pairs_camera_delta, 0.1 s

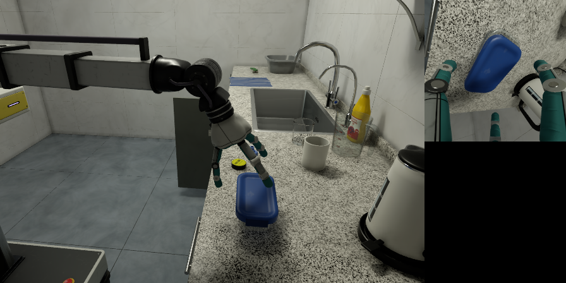R 88 71 656, 44 84 32, 89 -36 -26, 142, tips 0 -82 147, 71 41 147, -71 41 147. Camera 1305, 0 -90 -43

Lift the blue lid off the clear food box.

position x=+12 y=+15 z=+3 rotation rx=+3.5 ry=-3.8 rz=+8.1 thumb thumb_x=+0 thumb_y=+0 thumb_z=+0 middle middle_x=+0 middle_y=+0 middle_z=+0
